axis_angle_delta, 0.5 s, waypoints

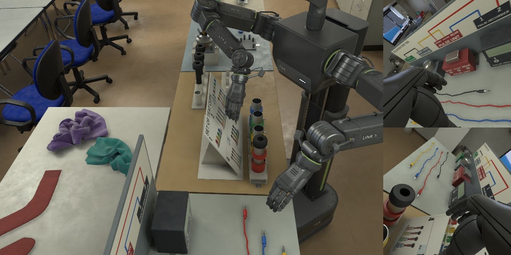R 395 0 274, 1 0 -100, 76 65 1, 75, tips 12 -4 104, 17 82 105, 3 83 105, -11 83 102, -24 83 88. L 563 441 356, 0 0 -100, -100 0 0, 81, tips 13 10 103, 18 -89 104, 3 -90 105, -11 -90 102, -24 -88 86. Base. Camera 1013 830 1140, -32 -66 -67, -86 50 -8

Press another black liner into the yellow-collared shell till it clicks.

right position: 1.5 -20.4 3.0; rotation: -0.02 0.12 -0.99 6.0; gripper: 7.5; thumb: 0.0 -0.1 0.0; index: 0.0 0.0 0.0; middle: 0.0 -0.1 0.0; ring: 0.0 0.0 0.0; little: 0.0 0.0 0.0
left position: 0.0 0.0 0.0
base: 0.0 0.0 0.0
